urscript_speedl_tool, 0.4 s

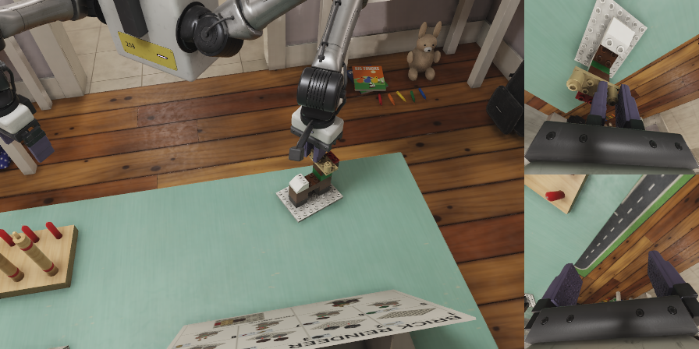R -521 610 590, 0 100 0, -85 0 52, 94. L 83 678 604, -1 100 1, -78 -1 62, 16. Base. Camera 805, -4 78 62, 100 5 0

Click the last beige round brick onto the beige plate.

speedl(in_tool([0.000, 0.000, 0.000, 0.00, 0.00, 0.00]), a=5) # right
rq_move(0) # right
speedl(in_tool([0.000, 0.000, 0.000, 0.00, 0.00, 0.00]), a=5) # left
rq_move(173) # left
set_base([0.000, 0.000, 0.000])
